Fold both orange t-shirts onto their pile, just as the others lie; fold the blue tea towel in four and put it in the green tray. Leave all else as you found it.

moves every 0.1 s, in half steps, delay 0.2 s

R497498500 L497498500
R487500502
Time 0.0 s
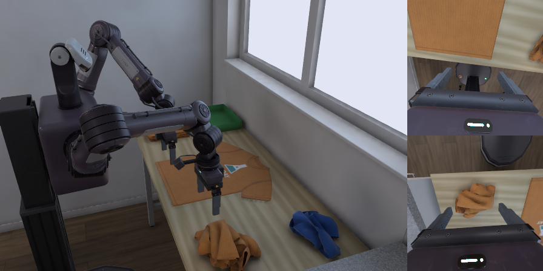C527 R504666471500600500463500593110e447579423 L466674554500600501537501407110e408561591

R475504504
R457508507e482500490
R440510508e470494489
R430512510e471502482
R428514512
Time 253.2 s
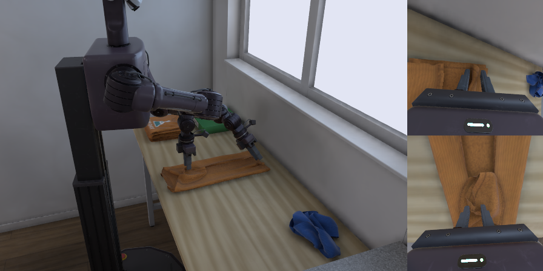C527 R482709593500600500535500406026e504609530 L566710611558578475531451419025e449651636

R515468483500520500508 L491468498523520507508
R524472473500522500500 L491472495523522507500
R529474467500524500506e522478463 L492474493523522507510
R537476458500524500500e524466460 L489476491525522508500
R542478449500522500503e526454456 L489474491523522507503
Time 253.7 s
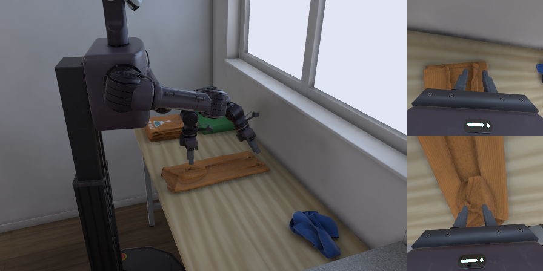C527 R487700589500600500518500402037e508606525 L563702612550585483519470407037e451648640

R549480442500522500500e523464443 L488478489522522509500
R557482435500524500503e520476432 L489482488523522510500
R562486429500524500500e515484425 L489484485523522507500
R565490426500522500500 L489486482523522507504
R553494437500518500500 L490490484519518506500
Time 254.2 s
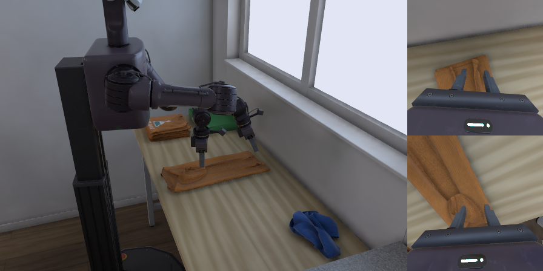C527 R503694572500600500494500400043e515595506 L560696609540591494498494400040e460645639

R539496452500512500500 L492494488512512505500
R520498475 L494496495506506502500
R505500491
hold
hold
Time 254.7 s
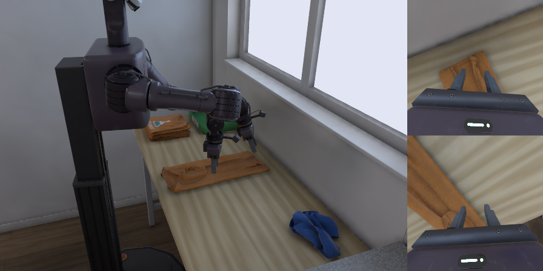C527 R512694561500600500484500401043e516594494 L559695606536593500488504401044e463643638

hold
R498498499
B502502505
B508507519
B516514536
B522521550
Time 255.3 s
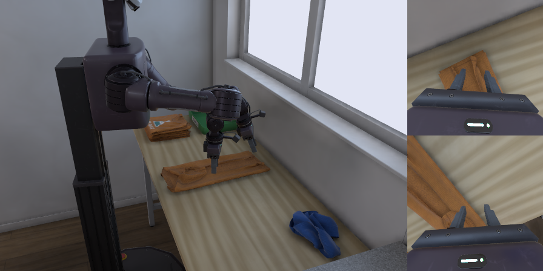C527 R512694562500600500485500401043e516594495 L559695607536593500489504401044e463643638

B524524557
L499500507500500500500 B523522555
B519517544
B511511527
hold
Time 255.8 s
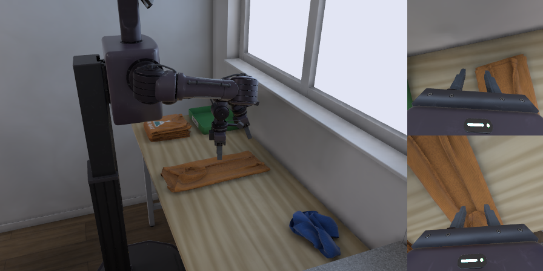C527 R518694595500600500505500400043e536594532 L556696649535593507508504400044e454643660

hold
hold
R500500500500502500500
R500502506
hold
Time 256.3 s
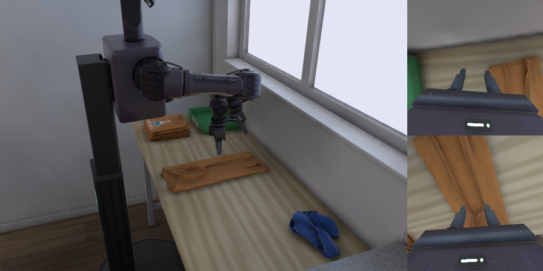C527 R517693598500600500507500400043e537594535 L553694652536593508511505401044e453643662

hold
hold
hold
hold
R511500496500506500500 L499500492502506501500
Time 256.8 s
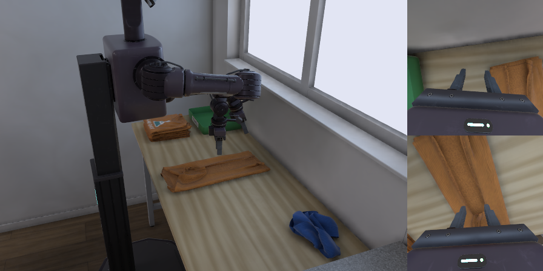C527 R517694599500600500507500400043e537594535 L553695654536593508511504401044e453643662

R527500494500514500500 L500500484503514505500
R543500490500522500500 L503500476506522508500
R553500488500526500500 L502502470508526509500
R556500488500528500500 L501504469506528511500
R555500489500530500500 L502504470506530511500
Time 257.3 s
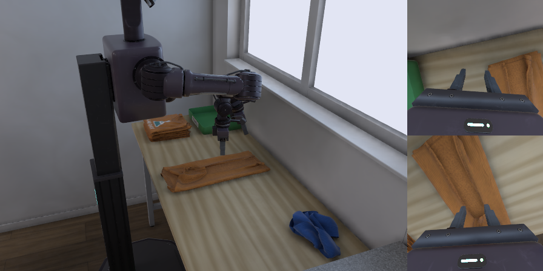C527 R523694598500600500497500400043e537594533 L554695651533594507501507400044e455642661

R552502492501530498500 L503506473506530511500
R551502494501528498500 L501506474506530511500
R549504495500528500500 L501506477508530509500
R548504497500530500500 L502506480509530511500
R545504500500530500500 L500508482508530512500
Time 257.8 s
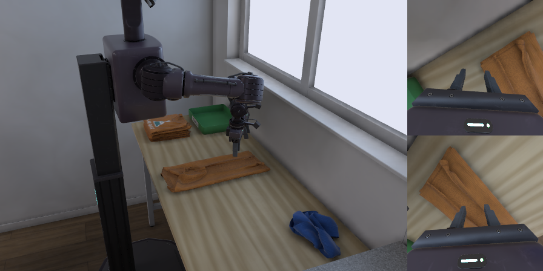C527 R540695596500600500467500405043e538595529 L555697643524597505470512406044e465638658

R544504501500528500500 L500508484506528511500
R541504504500528500500 L501508487505528510500
R539506507501530498500 L499508492503530508500
R537510509501530498500 L499510492501532508500
R537514509500530500500 L499512492499530510500
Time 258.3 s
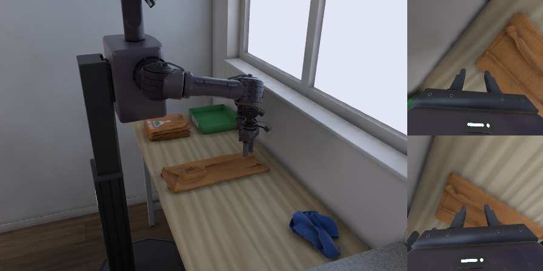C527 R552696596499600500445500417043e537597530 L556700639517598506446514417044e471635655

R537516509498532499500 L501512493499530510500
R536520508498532499500 L501514493501530508500
R533524508501530498500 L500514494501530508500
R533524508501530498500 L498514496499532507500
R533526508500532500500 L500516494499532507500
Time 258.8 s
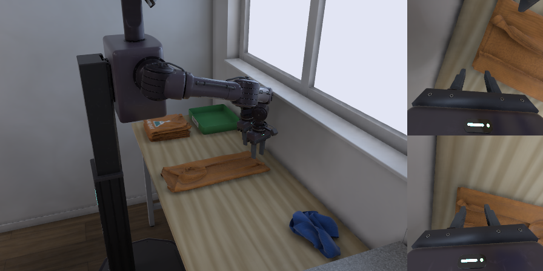C527 R564702599500600500421499439043e534602539 L557705637508600502421508439044e478629652

R529528509500530500500 L500516497501530508500
R523524507501524498500 L498512499501524508500
R514514505500516497500 L498508499500516506500
R506506500498508499500 L497504497499508502500
hold
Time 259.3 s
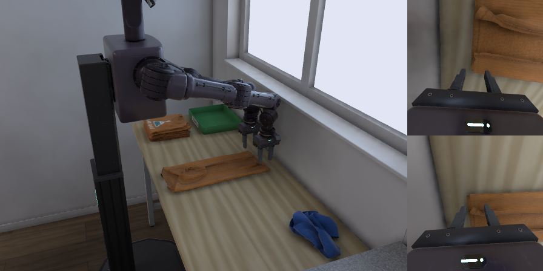C527 R572709602499600500408500460043e529607549 L557709637501600500408501461044e483624648

hold
R493496496501500498500 L496496499
hold
hold
hold
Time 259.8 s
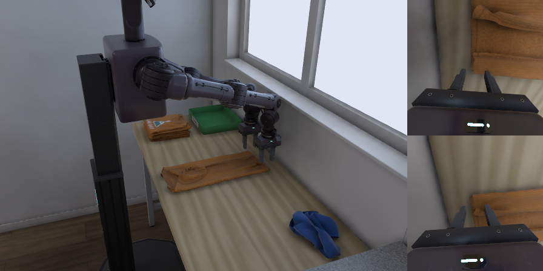C527 R573710602500600500407500464043e527608552 L558710637500600500407500464044e484623647

hold
R493496496
R490496496 L493496499
R491496495
R494496495
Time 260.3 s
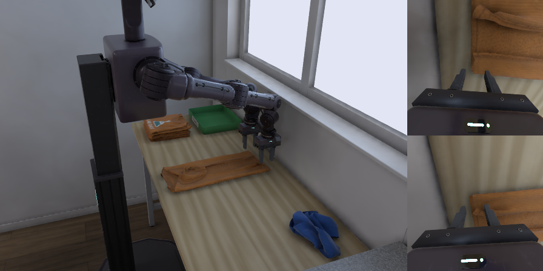C527 R573710603500600500407500464043e528608552 L558710637500600500407500464044e484623647

hold
hold
R495508496499500502500 L496506499500500503500
R495516496499498504500 L497514497500498503500
R495522496499498504500e456518562 L500518497499496502500
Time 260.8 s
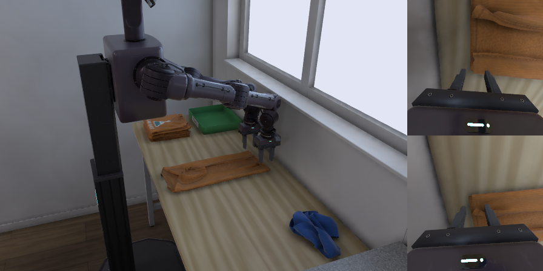C527 R572710602500600500407500464043e528608551 L557710637500600500407500464044e484624648

R498516499499498502500e458516551 L499516502499496502500
R502510501500498500500e468518533 L498514499499498504500
R497510497500498503500e480518517 L496514499499498504500
R492506491499498504500e490510505 L494508495
hold
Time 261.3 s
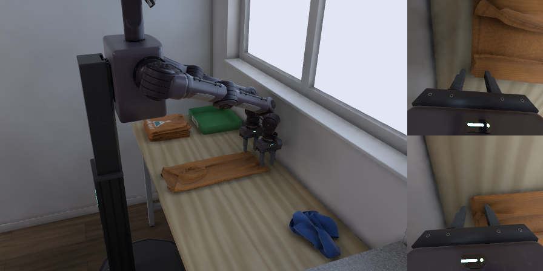C527 R574715603497600499407497462043e519612563 L558715637496600498408496462044e488620641

L493496499
R494498495
hold
hold
hold
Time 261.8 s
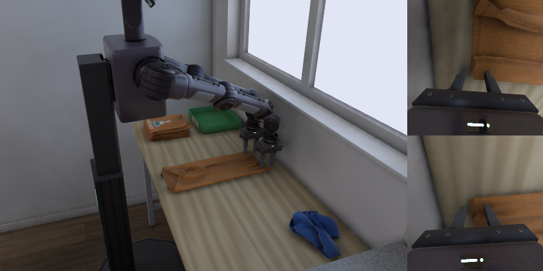C527 R574716603495600498408495461043e518613563 L558716636496600498408495461044e489618638

hold
R492494493 L491494498
hold
R492494493 L491494498
hold
hold
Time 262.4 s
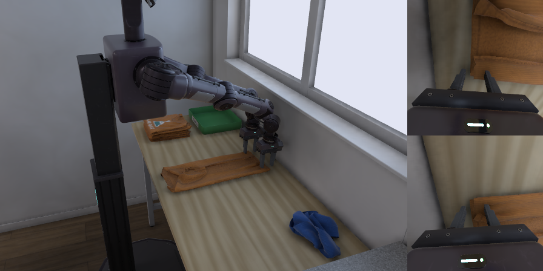C527 R573716603495600498408495461043e518613563 L558716636496600498408495461044e489619639

hold
L493494499e500502500
R494494495e504504498 Le499510504
Re512504495 Le498518509
Re521504489 Le499524510
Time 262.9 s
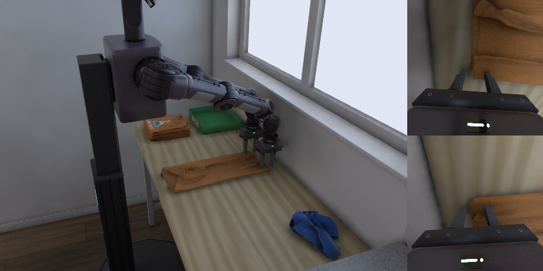C527 R573716602495600498408495462043e518613563 L558716636496600498408495461044e489619640

Re527504481 Le501528511
R492496493e527506478 Le502526510
Re519506482 L494496498e503522505
Re511508491 Le504514501
hold
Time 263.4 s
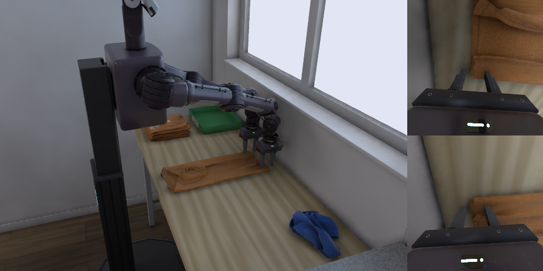C527 R573716603496600499408495462043e526613557 L558716636496600499408496461044e487629645

L496498499
hold
hold
hold
R493500496 L496500499
R494510498 L497508497
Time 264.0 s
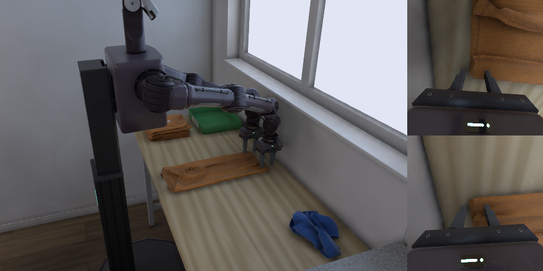C527 R573716602496600498408495462043e527614556 L558716636496600498408496461044e487630645

R494516498 L497514497
R493512499 L496512499
R494506495 L494506500
R492506493 L494504498
R492506493 L494504498
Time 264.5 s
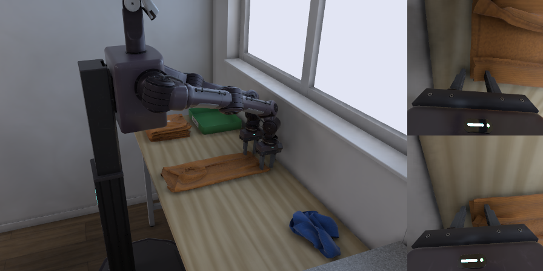C527 R573719603495600499408495461043e524617559 L558719636496600498408495461044e488630644

L496504499
hold
L494504500
R494506495500500500495 L493504499500498500494
R491506492 L491504498
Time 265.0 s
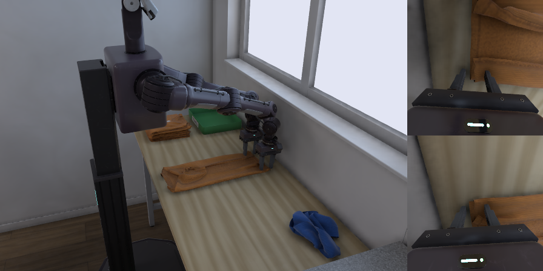C527 R573719603495600499408495462042e523618560 L558719636496600498408495462044e488629643

R488504492498500499489 L489504498501500498488
R488506492 L489504498
R490506494501500498493 L490506496500500500485
R488504492 L491506498
R492506493501500498493 L491504498500500500493
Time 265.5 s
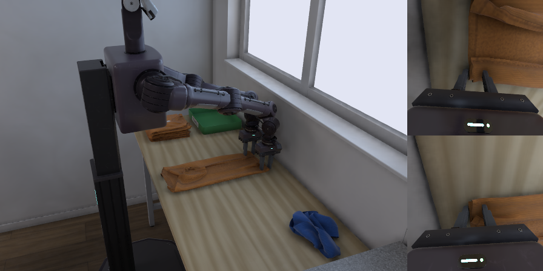C527 R572719602496600498408495462031e524617559 L557719636496600499408496461032e487631644

R490506494 L489504498
R490506494500500500493 L489506498501500498493
R488506492 L489504498
R488506495500500500495 L489504498500498500495
R488506495 L489506498
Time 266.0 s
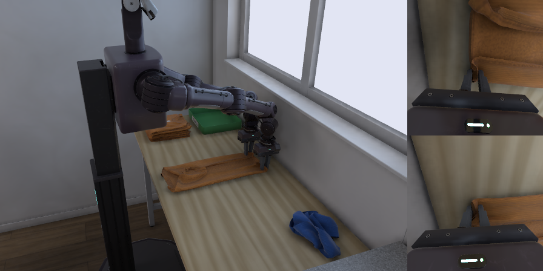C527 R570719602496600499408495462013e528615554 L555719635496600499408496462013e485633646

R490506494500500500495 L489506498
R487506494500500500495 L487504497
R487504494 L487506497
hold
L491504498
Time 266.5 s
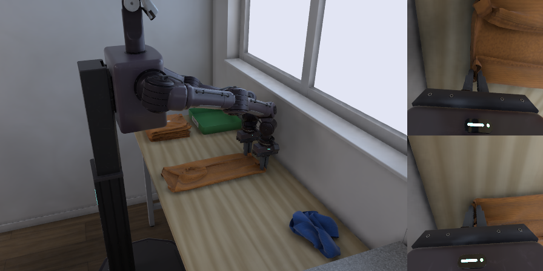C527 R569719601496600499408496462005e529614551 L554719635497600499408496461008e483635647

R494506495
L493506499
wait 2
R494504495 L493504499
R494494495e496498505 L493494499e504490495
R494476495e496480505 L493476499e504472495
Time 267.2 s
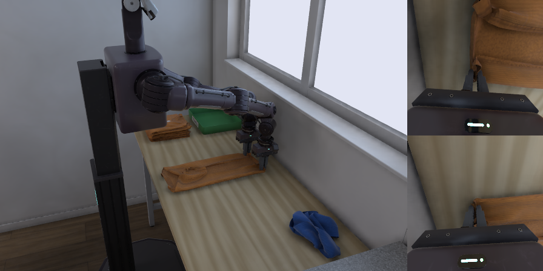C527 R569719601496600499408496462005e530614551 L554719634496600499408496461008e483635647

R494460498e496464507 L496460499e505456494
R494454498e495460509 L496454499500500500495e505450494
R494462495e494470510 L493462499e507458492
R495478496e492486512 L496476499e507472492
hold
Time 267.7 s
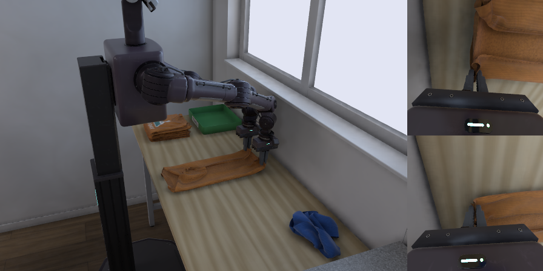C527 R568711601496600499408496462005e530607550 L553711635496600498408496461007e483628648

hold
hold
hold
hold
L494498498
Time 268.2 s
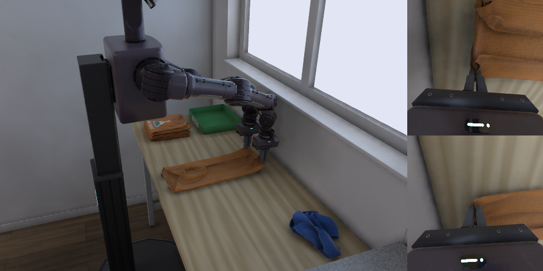C527 R568710601496600498408495462005e530605550 L554709635496600498408495461004e483625647

hold
hold
R495496496 L496496499501502498500
R491484495502500494500 L491484498502502494500
R485470492505502488500 L486470495505502488500
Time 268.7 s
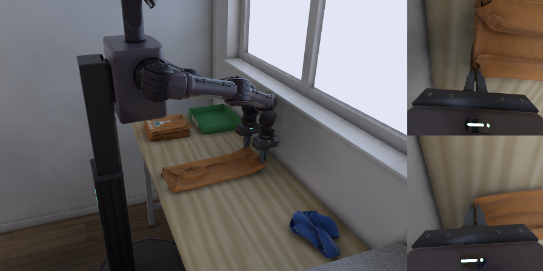C527 R568710601496600498408495462005e530604550 L553709634496600499408496461004e483626648

R478454489507504483500 L483452493507504483500e465516546
R474440488509504478500 L477438490509506478500e470486570
R471432488509502478500 L469434486507504480500e484456579
R467434489506500484500 L467438487505502486500e495440570
R464440487506500487500 L465440488503500487500e496440555
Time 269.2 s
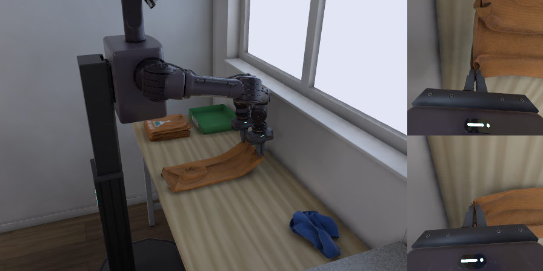C527 R563696598513599505408514464005e538595530 L549696632513599506408515465004e474625663

R462444485506500487500 L465442488505500488500e496446544
R458446484503500487500 L461446484505500488500e497448537
R455450482502500489500 L455450482505500488500e498446533
R449456479504500490500 L449454482505500488500e499444528
R448462478505500488500 L448460481504500490500e500448521
